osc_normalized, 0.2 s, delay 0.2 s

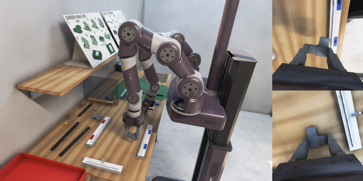R 300 -106 18, 26 -4 -96, -13 -99 0, 56. L 289 197 78, 0 0 -100, -97 23 0, 56. Base. Camera 110 905 681, 21 -87 -44, -97 -26 4

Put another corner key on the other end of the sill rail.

[0.004, -0.002, 0.195, 0.008, 0.013, -0.042, 0.03, 0.000, 0.000, 0.000, 0.000, 0.000, 0.000, 0.03, 0.000, 0.000, 0.000]
